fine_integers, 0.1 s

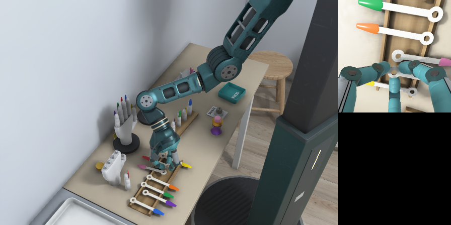R 131 369 42, -14 2 -99, 98 11 -14, 16, tips 0 -17 153, 14 8 152, -14 8 152. Base. Camera -475 801 997, 59 -42 -69, -59 -81 0
13097,36947,4244,-20215,-22490,1208,1639,0,-1708,15265,1404,811,15250,-1402,809,15236,0,0,0

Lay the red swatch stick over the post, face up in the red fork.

13161,36575,5378,-20441,-22868,-641,102,0,-1534,15189,1154,639,15102,-1152,638,15104,1,0,0
